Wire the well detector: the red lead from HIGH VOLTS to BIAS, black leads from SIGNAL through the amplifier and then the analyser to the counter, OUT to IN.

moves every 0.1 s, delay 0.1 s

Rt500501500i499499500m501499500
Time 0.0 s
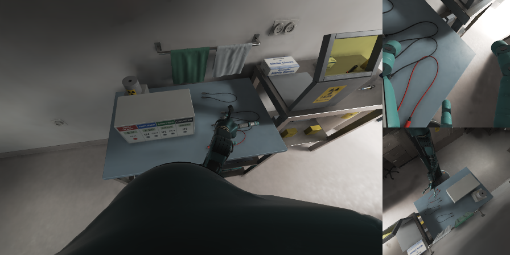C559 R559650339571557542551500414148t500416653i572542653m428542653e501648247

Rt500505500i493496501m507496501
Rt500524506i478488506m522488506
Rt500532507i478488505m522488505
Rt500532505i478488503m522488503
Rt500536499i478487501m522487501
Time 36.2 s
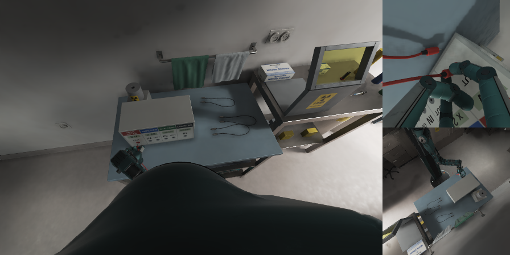C559 R423698328484564575487424563022t500530605i513507650m489506649e482645256

R500504504
hold
hold
hold
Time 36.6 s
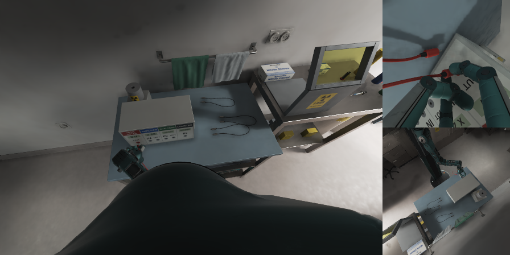C559 R423698329484564575487423563022t500530605i513507650m489506649e482645257

hold
R499500501
R499500503500501500500
R499500505
R499500505
R499499505
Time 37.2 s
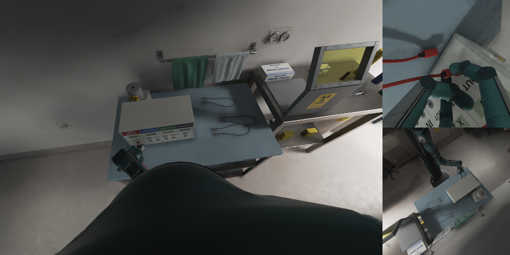C559 R422698331485564575487423563022t500530605i513507650m489506649e481645258

R499499504
R499500503
R499500503
R499500503
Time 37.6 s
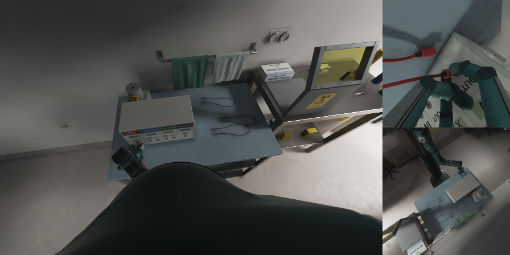C559 R422698332485564575488423563021t500529605i512507650m489506649e480644259

hold
hold
R500500503499500508500
R500500503498500516500
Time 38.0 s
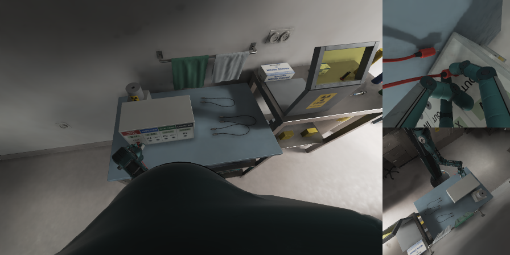C559 R422698332480564574494423564022t500530605i512507650m489506649e482645258

R501500503497499520500
R501501503497499517500
R499500503500500503500
R498500503502500489500
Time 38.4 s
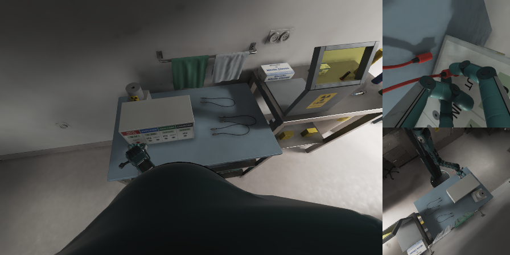C559 R422698332470562573505425566021t500530605i512507650m489506649e487646256

R497500503503500482500
R497499502503500481500
R498499501503500481500
R498499502503500480500
